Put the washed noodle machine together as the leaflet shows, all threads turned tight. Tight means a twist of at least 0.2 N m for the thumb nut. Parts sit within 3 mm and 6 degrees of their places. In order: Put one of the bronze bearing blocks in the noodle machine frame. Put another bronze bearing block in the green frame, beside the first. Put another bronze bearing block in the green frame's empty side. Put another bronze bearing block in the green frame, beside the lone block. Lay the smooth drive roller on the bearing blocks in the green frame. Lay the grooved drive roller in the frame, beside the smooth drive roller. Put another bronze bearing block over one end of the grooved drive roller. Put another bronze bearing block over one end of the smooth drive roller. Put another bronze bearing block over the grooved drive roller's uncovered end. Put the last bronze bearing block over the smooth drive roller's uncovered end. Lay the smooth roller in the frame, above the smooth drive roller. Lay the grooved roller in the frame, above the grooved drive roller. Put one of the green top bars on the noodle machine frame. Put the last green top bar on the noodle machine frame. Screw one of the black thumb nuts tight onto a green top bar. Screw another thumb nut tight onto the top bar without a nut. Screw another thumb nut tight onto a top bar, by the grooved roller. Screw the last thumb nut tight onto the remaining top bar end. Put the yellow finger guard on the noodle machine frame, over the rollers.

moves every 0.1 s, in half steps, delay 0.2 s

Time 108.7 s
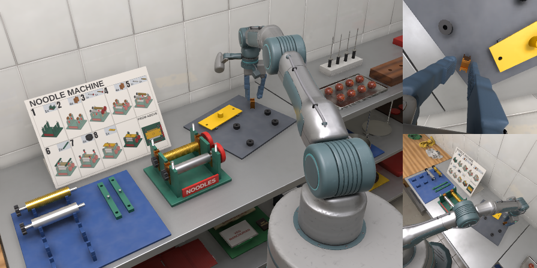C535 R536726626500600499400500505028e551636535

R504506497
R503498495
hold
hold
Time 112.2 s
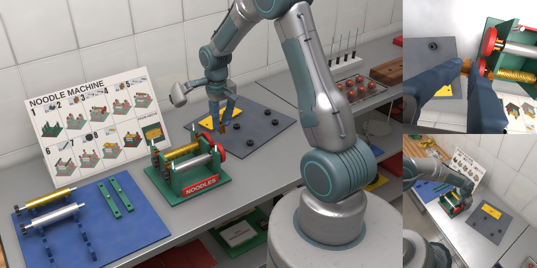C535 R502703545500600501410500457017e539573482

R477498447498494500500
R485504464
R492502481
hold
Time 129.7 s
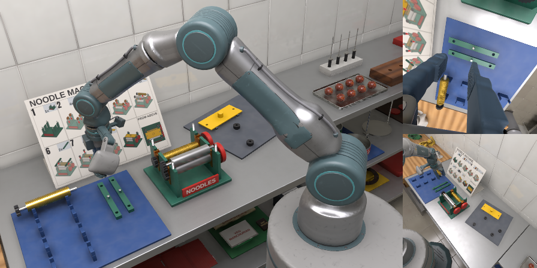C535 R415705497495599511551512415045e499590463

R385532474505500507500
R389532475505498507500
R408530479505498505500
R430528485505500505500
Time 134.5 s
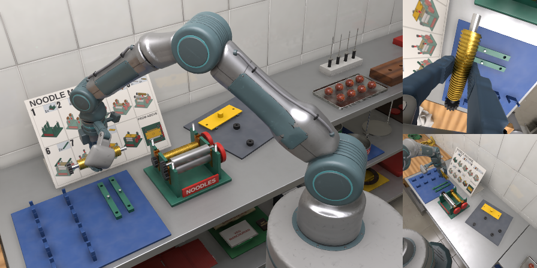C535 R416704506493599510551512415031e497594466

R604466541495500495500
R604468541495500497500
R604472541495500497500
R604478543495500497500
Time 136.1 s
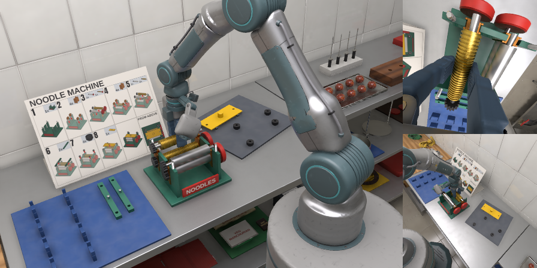C535 R472707529500600499552500415031e525578479

hold
R500492498
hold
R500492498
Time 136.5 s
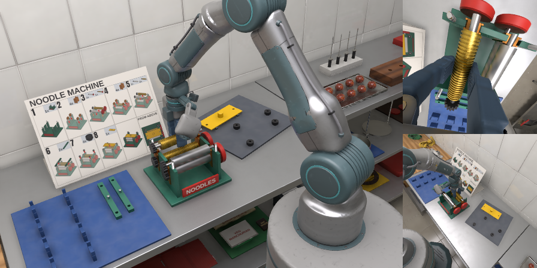C535 R472707529500600499552500415031e525578479

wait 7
R502492498
hold
hold
hold
R500496500
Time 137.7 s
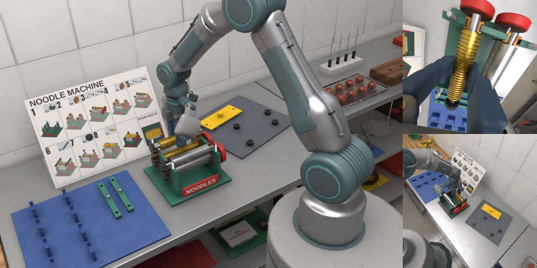C535 R472707528500600499552500415031e524578479

R500502500502502500500
R500504500
R502502500
R504498501
R504500501
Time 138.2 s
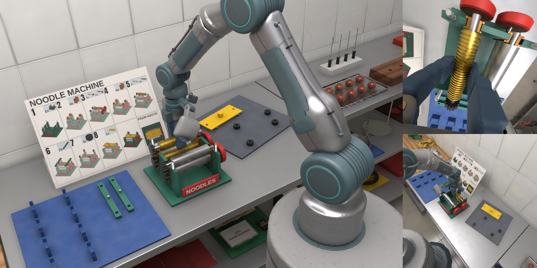C535 R472708529500600500551500414031e523579480

R504504499
R502508498
R500506498
R500504498
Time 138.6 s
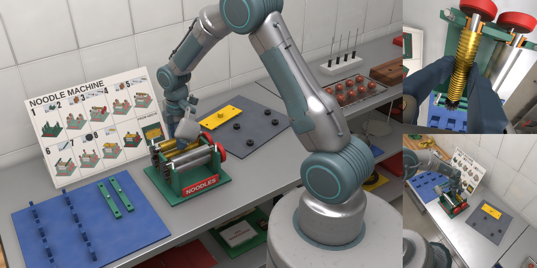C535 R472710529500600500551500414031e523580481

hold
hold
R502498500500500500511
hold
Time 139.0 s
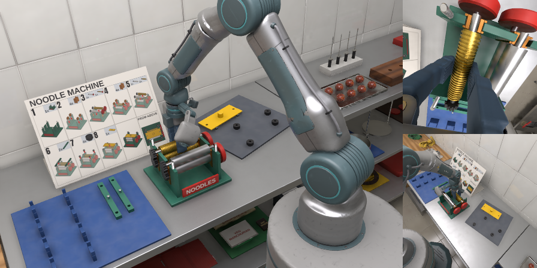C535 R472713529500600500551500414031e522581481

hold
hold
hold
hold
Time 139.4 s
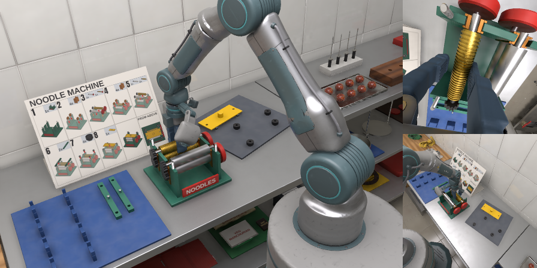C535 R472712529500600500551500414042e522581482

hold
hold
R502480498
R503462495
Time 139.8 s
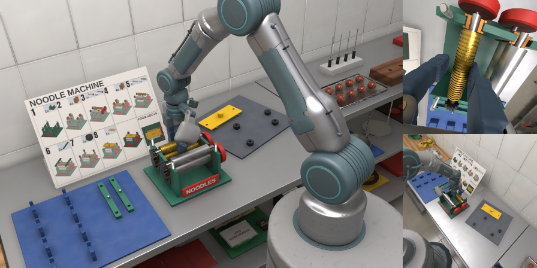C535 R472713529500600500551500414042e522581482

R501458494500502502500
R492466491500508502483
R468462482498524502500
R442454467495542505500
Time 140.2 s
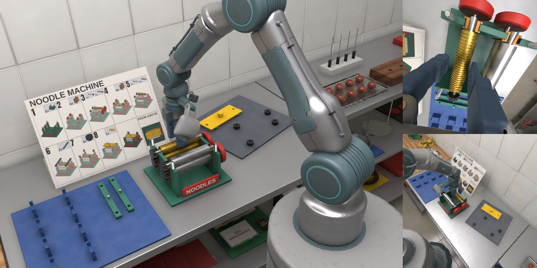C535 R472706528499600500550500413042e524578479

R415456452492558510500
R397464443490572510500
R388480439485580509500
R386498437484584509500
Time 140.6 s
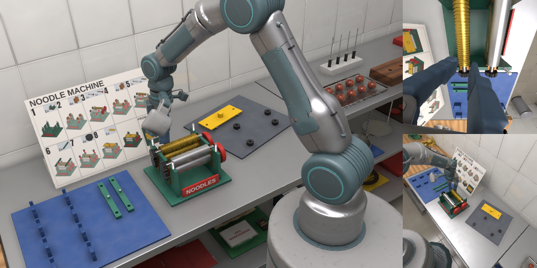C535 R457698520494600497517498401025e523577475

R390524440484584509500
R399548445483584507500
R418576455483580505500
R440594467482572504500
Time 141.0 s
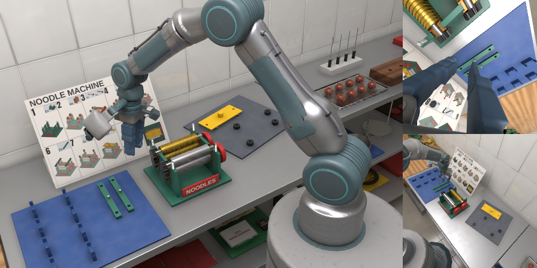C535 R435698509487599492463488408025e513582472

R466592480486556501500
R484576491492542500500
R495556497496524501500
R502540498498510502500
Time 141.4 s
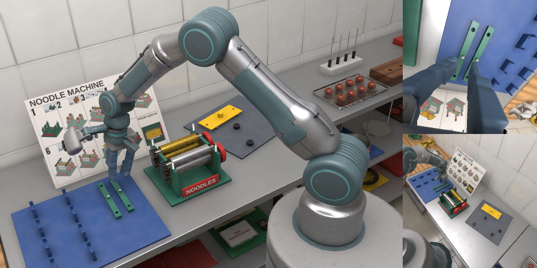C535 R421719501482598489420479444025e500593473

R502520500
hold
R502496500500500500500
hold
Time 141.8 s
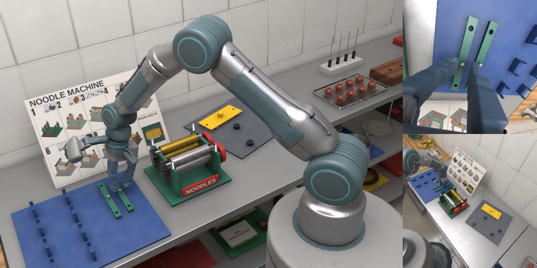C535 R420726501480597489416478451025e496598475

hold
hold
hold
R504496501
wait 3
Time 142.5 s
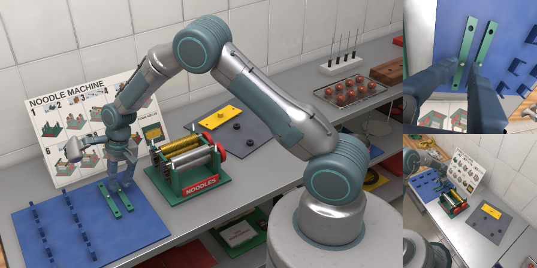C535 R420726501481598489416478451025e496598475

R504514501
R504528501
R504534501
R504530501500500502500
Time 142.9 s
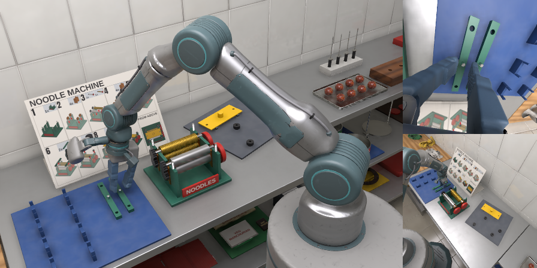C535 R421728501481598489416478451025e496599475

R504520501
R504510499
hold
hold
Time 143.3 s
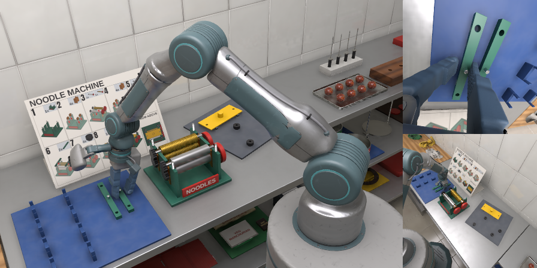C535 R421734501480597489416477451025e494602477

R502504500498500500476
hold
hold
R502502500500500502500
